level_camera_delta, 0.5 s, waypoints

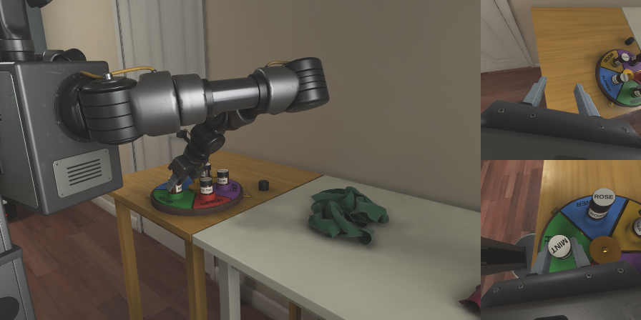R -204 350 959, -54 76 35, 54 0 84, 37. L -413 211 1259, 59 77 25, 39 0 -92, 55. Camera 1237, -1 28 96, 100 2 0

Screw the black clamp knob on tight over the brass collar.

R502497499499500500519 L500500500500500500500
